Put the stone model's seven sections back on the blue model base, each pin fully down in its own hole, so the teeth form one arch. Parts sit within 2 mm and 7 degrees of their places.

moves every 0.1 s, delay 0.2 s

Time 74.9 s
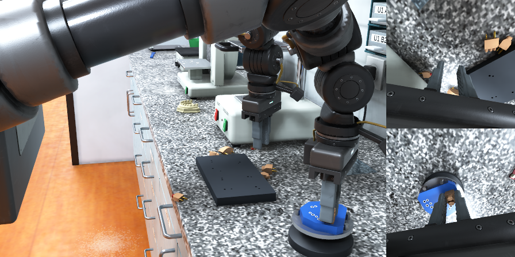C518 R553589410500600499448499415016e522494362 L540596510504600505438506422026e484507526

R500500499
hold
hold
hold
R500498500
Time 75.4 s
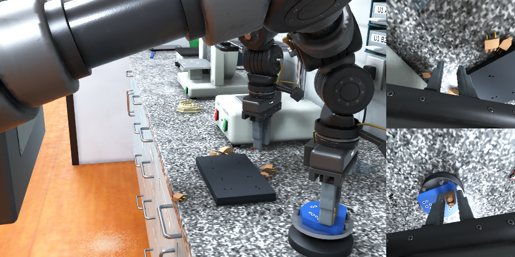C518 R552589409500600499448499415023e522494362 L540596510504600505438506422026e484507526

R500494500
R499488500
R499481500
R499477500
R500481500
R500488500
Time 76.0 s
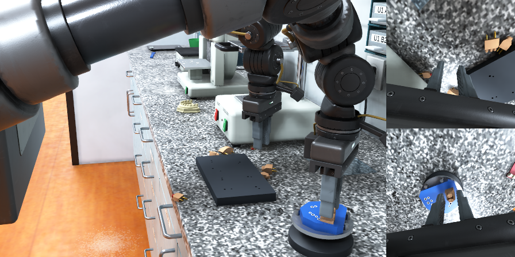C518 R552585409500600499448499415023e521491361 L540596510504600505438506422026e484507526

hold
hold
hold
L500500502499491499540
L500500503498481498540
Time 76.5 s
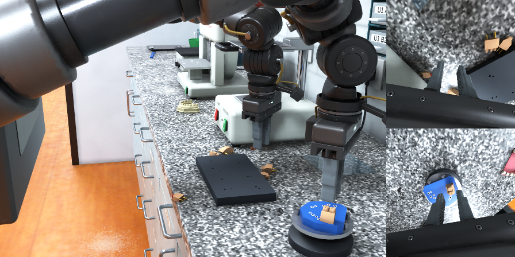C518 R552579409500600499448499415023e519488361 L540596510504600505438506422026e484507526

L500500505497468497540e496503507
L501501506496458496540e495502508
L501502507496455496540e494502509
L501503506496460497528e495505508
L500505506497471498500
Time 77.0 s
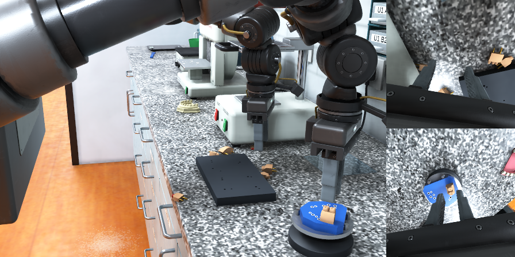C518 R552579409500600499448499415023e519488361 L541596512506600503476504403061e482509529

L500508505498485499500
L500507503499494499500
hold
L499501500
hold
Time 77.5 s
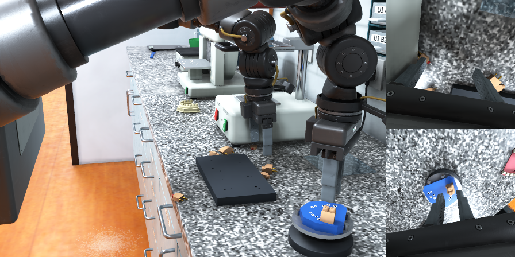C518 R552580410500600499448499415023e519488361 L541600514508600502519500402089e480512532

hold
hold
L500502500
L500504500
L500506500
L500507500
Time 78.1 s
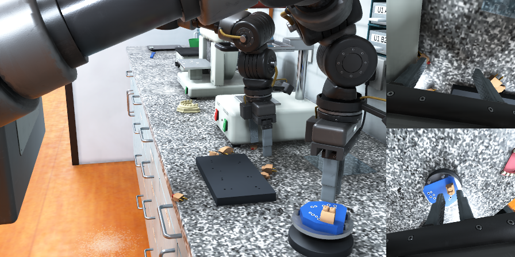C518 R552579409500600499448499415023e519488361 L541600514509600502519500402089e480512533

L499507500
L499505500
L500502500
L501501499
L502501498
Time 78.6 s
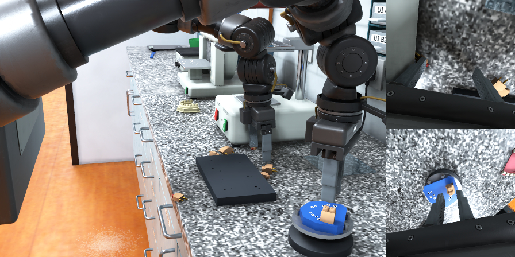C518 R552579409500600499448499415023e519488361 L541603514509600502519500402089e480514533

L503501497
L503501496
L503501497
hold
hold
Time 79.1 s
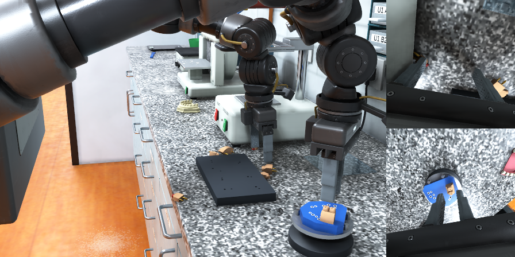C518 R552579409500600499448499415023e520488361 L541603513508600502519500402090e481514531

hold
L501501498
L503501496
L506501493
L509501491
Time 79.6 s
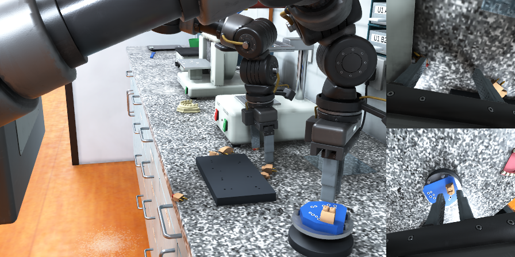C518 R552579409500600499448499415023e519488361 L542603513508600502519500402090e482515531

L511501489
L512501487
L513501486
L513502487
L513501487
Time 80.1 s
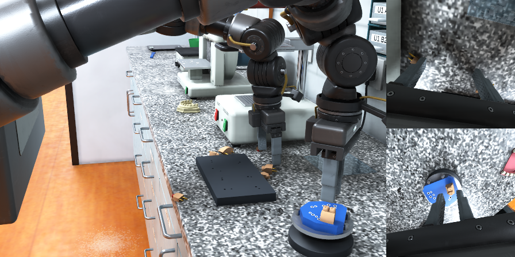C518 R552579409500600499448499415023e519488361 L546603508508600502519500402090e486515526

L512499487
L512499487
L511499489
L508499492
L505498494
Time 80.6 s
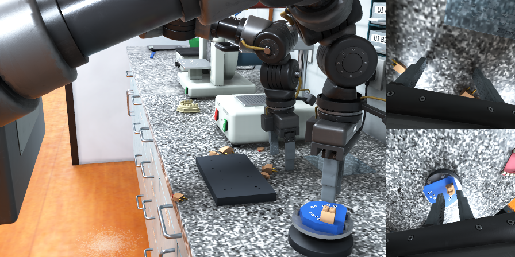C518 R552579409500600499448499415023e519488361 L553604502508600502519500402089e491517516

L502494497
L501489499500501500460
L500482502501505500460
L499479503502511500460e498482500
L498484506503524501460e497482501
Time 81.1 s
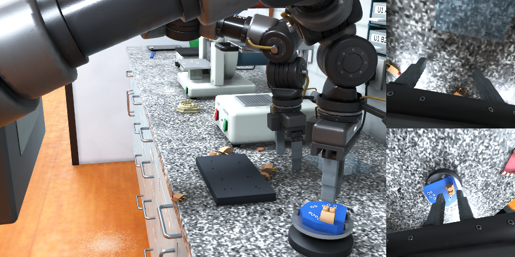C518 R552579409500600499448499415023e519488361 L555601499508600501518500402086e492516513

L498492509504537501469e498485500
L498498511505545502500e498488500
L498500512506549502500e498489500
L498501512506551502500e498494502
L497502512506551503500e498500504
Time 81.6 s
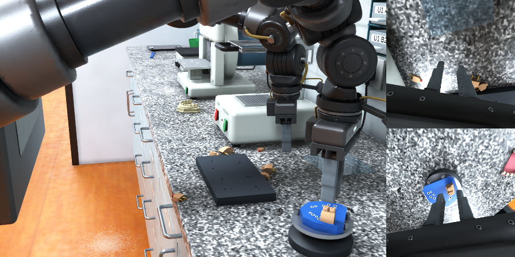C518 R552579409500600499448499415023e519488361 L555595503508600503470506405026e491508513

L498501513505550503500e498501505
L498501513506551503500e498501505
R500500500 L498502513506551503500e498502505
L498502512506550504500e498502504
L498501511505543503500e499500503
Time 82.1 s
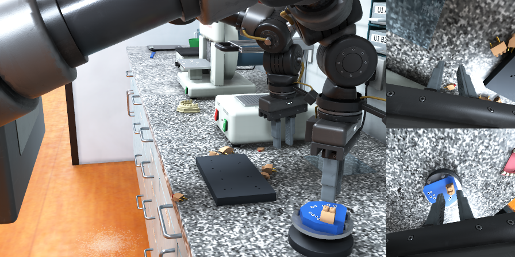C518 R552579409500600499448499415023e520488361 L554596509508600506407509466026e490507515

L498501508504533503500e498500503
L499500505502520502500
L500500502501509501500
L500499500
hold
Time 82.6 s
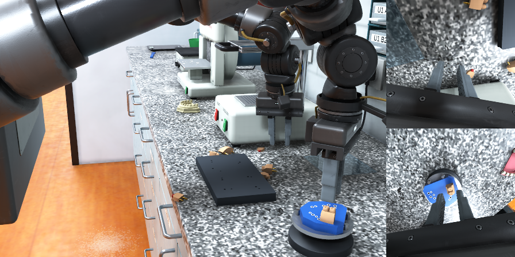C518 R552579409500600499448499415023e519488361 L553597514507599508405504532026e489507516

hold
hold
L497500500500509500540e497502507
L495500499499519501540
L490500498499532501540
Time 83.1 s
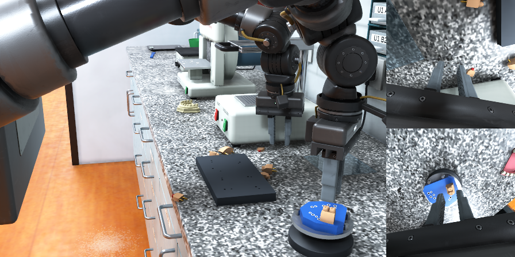C518 R552579409500600499448499415023e519488361 L553596514507599508406504535026e489507516

L487499498499543501540e488496520
L486499497498549501530
L487500498498548500500
L489503499499540500500e490500515
L491507500499528499500
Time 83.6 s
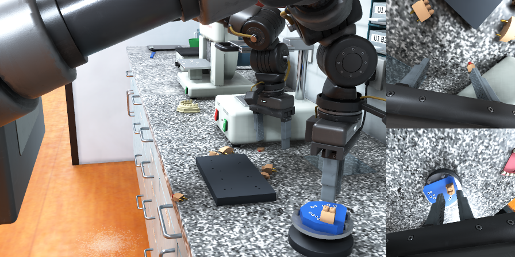C518 R552579409500600499448499415023e519488361 L547596513509600500449504586080e485506524

L495511501499515499500
L498512502
L499511501
L500509500
L500506500
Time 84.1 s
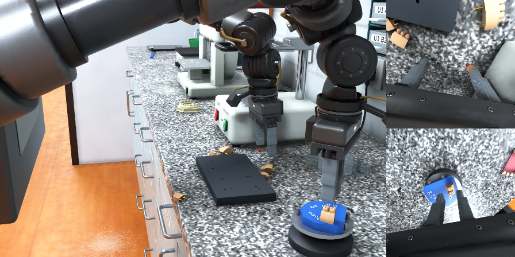C518 R552579410500600499448499415023e519488361 L544601513510599496482506598080e482507529

L500504499
L500502499
L501502498
L502502496
L503502494
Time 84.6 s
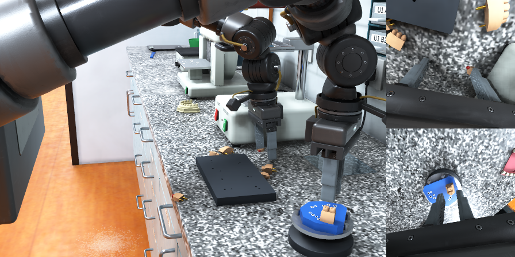C518 R552579409500600499448499415023e519488361 L544603513510599496481505598080e482509529

L504502492
L505502491
L505502491
L505502492
L505502492
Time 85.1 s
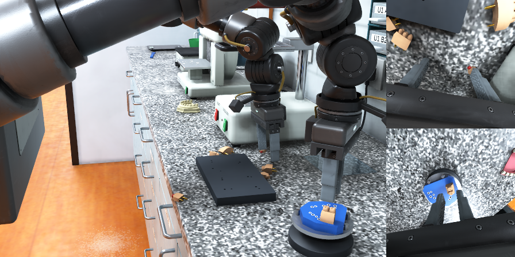C518 R552579409500600499448499415023e520488361 L546603511509600497481505598080e484509527

L505502492
L505502492
L505502492
L504502492
L504502492
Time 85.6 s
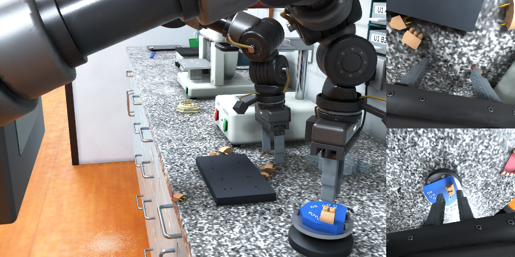C518 R552579409500600499448499415023e519488361 L548603507509600497481505598080e486510524

L505502492
L505503492
L504503492
L504503492
L503501495499500500500
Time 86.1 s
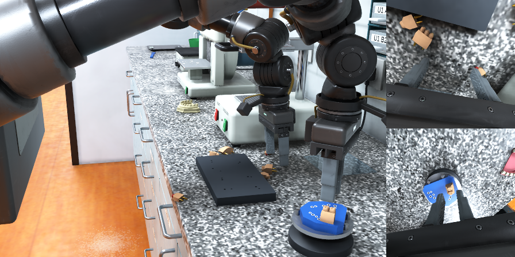C518 R552579409500600499448499415023e519488361 L550603503509600497481504598080e488510521

L502499497
hold
hold
hold
L500494500
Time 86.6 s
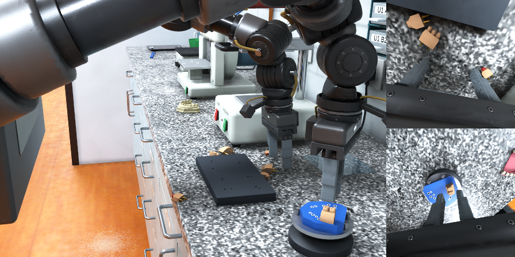C518 R552579409500600499448499415023e519488361 L551603501509600496481505598080e489511519

L500488501500499500460
L499483505501492500460
L497483511503482500460
L495489519505468500462
L493496526506457500500
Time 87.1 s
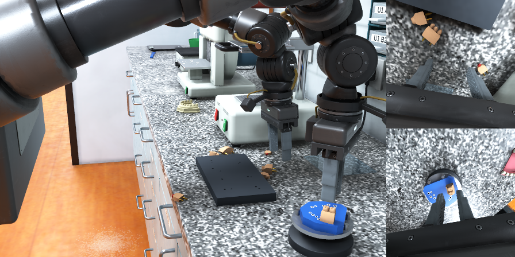C518 R552579409500600499448499415023e519488361 L551598502510600498474505596057e488508519

L492500530507453498500
L493500529507455496500
L494500522506465496500e499502502
L496500514504476497500
L498500506502488498500
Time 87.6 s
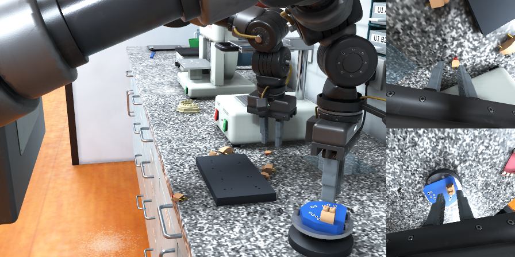C518 R553579410500600499448499415023e519488361 L547597516508598515416499554026e487509522

hold
hold
hold
L501502502
L502505505
L502510506
